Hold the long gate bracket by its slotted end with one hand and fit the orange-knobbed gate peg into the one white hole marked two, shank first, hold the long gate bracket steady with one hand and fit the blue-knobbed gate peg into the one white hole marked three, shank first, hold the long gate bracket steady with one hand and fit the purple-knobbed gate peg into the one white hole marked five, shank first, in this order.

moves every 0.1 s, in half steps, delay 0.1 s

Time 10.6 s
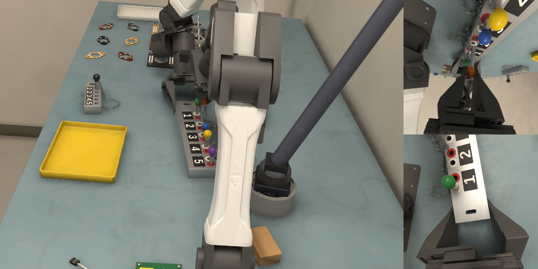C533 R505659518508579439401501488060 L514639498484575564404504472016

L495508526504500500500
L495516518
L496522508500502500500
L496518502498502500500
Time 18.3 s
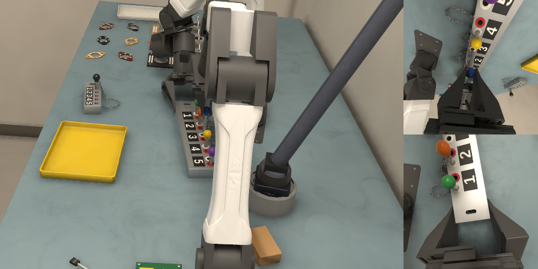C533 R505659518508579439401501488060 L516640487497589545401504485016

L496520512500502500500
L496526504498502500500
L496520500496500500500
hold
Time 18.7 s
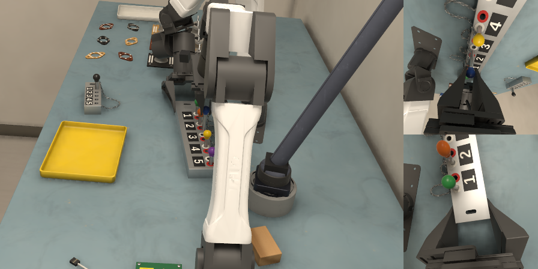C533 R505659518508579439401501488060 L516642489497589546401504485016

hold
L496510500
hold
L496514500
L494518502496500502500
L494520500
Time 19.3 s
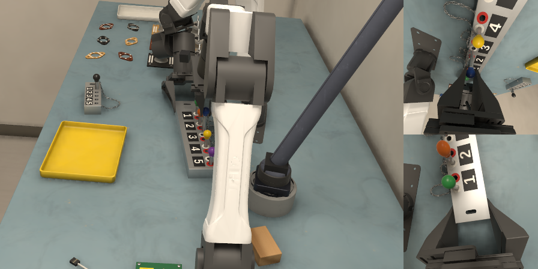C533 R505659518508579439401501488060 L516643489497589545401504485016

L494520500
L494520500496498500500
L496524500494498500500
L496526498
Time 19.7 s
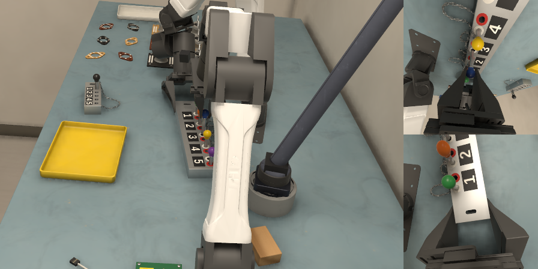C533 R505659518508579439401501488060 L516645489497590544401504485016

L496524500494500500500
L496522500
hold
hold
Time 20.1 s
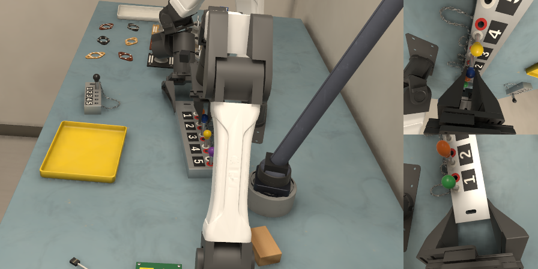C533 R505659518508579439401501488060 L516647489497591542401503485016

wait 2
L498518496500498498508
L500526494502498498500
L500528492502498498500
L498516492500498498508
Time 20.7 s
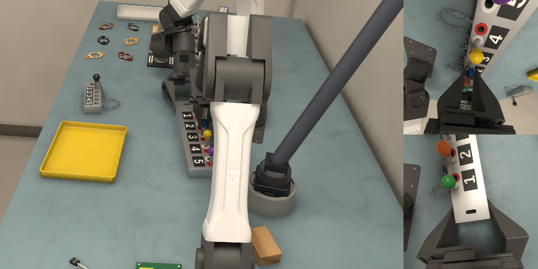C533 R505659518508579439401501488060 L516650489497590543401504485017

L498522490
L498526488
hold
hold
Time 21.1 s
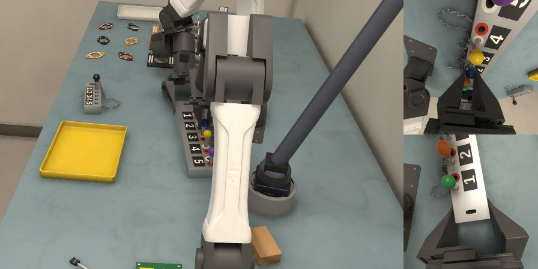C533 R505659518508579439401501488060 L516650489497589545401505485017

L500500500500500500500
hold
hold
hold
L500500500500500500515
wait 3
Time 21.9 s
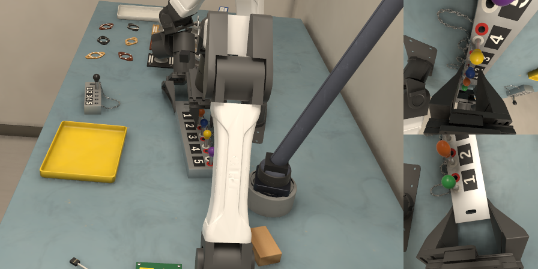C533 R505659518508579439401501488060 L516650489497589545401505485032

hold
L504482496498500498500
L508460490502500500500
L511448466506504500500
L514442437508508502500
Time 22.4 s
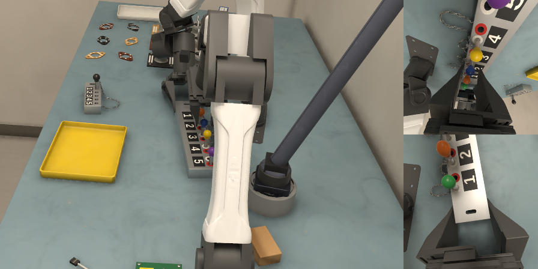C533 R505659518508579439401501488060 L517647488498590544401505485032

L515450415508512502500
L515458413510512502500
L515476413510512502500
L515490417508512502500
